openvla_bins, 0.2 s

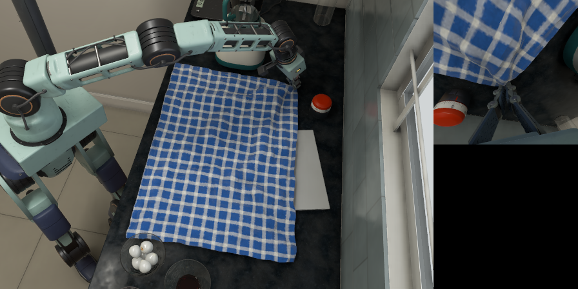R 260 -205 1356, 31 31 90, -56 -70 44, 4. Camera 1029, 3 -56 -83

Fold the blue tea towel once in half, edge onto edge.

128 128 128 128 128 128 11
